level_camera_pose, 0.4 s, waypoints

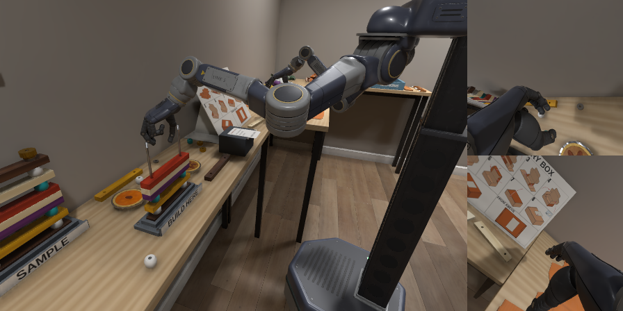R 244 267 1329, -5 100 3, -96 -6 26, 96, tips 15 -12 123, 21 106 124, 4 106 125, -13 107 122, -28 104 102. L -223 296 702, -1 100 6, 97 0 25, 36, tips 15 -21 124, 23 -72 126, 7 -72 126, -10 -40 66, -22 -39 59. Base. Camera 412, 1 44 90, 100 -2 0
R561567582495600503404494526096t500500500i500500500m500500500r500500500l500500500 L444574426499600506597500525036t500500500i500500500m500500500r500500500l500500500 B500500500

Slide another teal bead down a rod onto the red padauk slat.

L447591409489598514577500564036t500501500
